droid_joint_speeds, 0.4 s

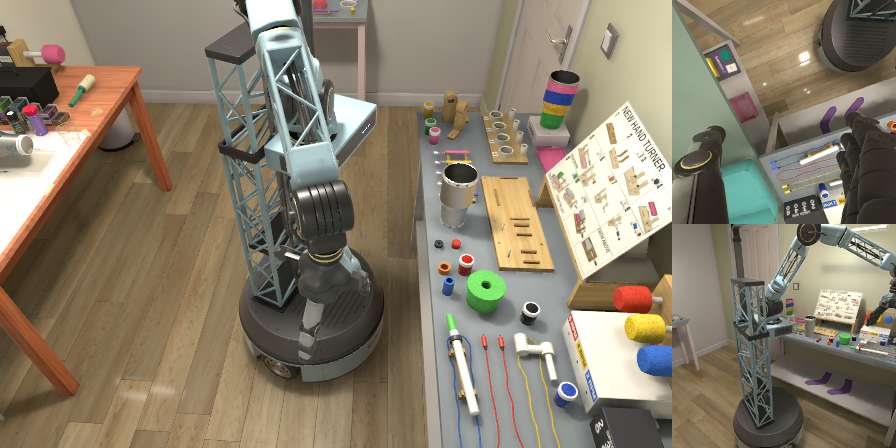R joints 73 30 23 90 -13 63 -137, 450 -588 332, 0 0 -100, 0 100 0, 152, tips 0 -92 176, 30 89 178, 0 89 178, -30 89 178. Torso joints 533. Base. Camera 743 -1064 1132, -35 62 -70, 88 47 -3

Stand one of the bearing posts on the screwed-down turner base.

[-0.06, -0.35, 0.06, 0.64, 0.09, -0.30, 0.17, 0.15, 0.000, 0.032, -0.001, 0.000, -0.035, -0.002, 0.000, -0.035, -0.002, 0.000, -0.035, -0.002, 0.000, 0.000, 0.000, 0.000]
